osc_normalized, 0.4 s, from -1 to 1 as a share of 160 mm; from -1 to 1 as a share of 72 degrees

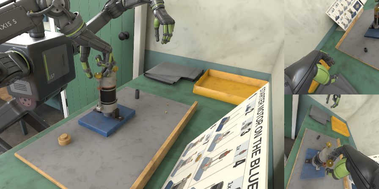R 410 -217 205, 0 0 -100, 66 75 -1, 29, tips 15 25 125, 24 68 125, 6 69 125, -10 40 63, -22 40 57. L 529 210 239, 0 0 -100, -76 65 0, 33, tips 15 -23 125, 24 -70 125, 6 -71 125, -10 -40 66, -22 -39 59. Base. Camera 678 -728 427, -21 87 -46, 96 26 5

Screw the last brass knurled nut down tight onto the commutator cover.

[0.005, -0.008, -0.007, 0.003, 0.004, 0.623, 0.40, 0.000, 0.000, 0.000, 0.000, 0.000, 0.000, 0.000, 0.000, 0.000, 0.000, -0.004, 0.007, -0.004, 0.001, 0.006, 0.002, 0.001, -0.001, 0.000, 0.000, 0.000, 0.33, 0.000, 0.000, 0.000, 0.000, 0.000, 0.000, 0.000, 0.000, 0.000, 0.000, 0.000, 0.000, 0.000, 0.000, 0.000, 0.000, 0.000, 0.000]
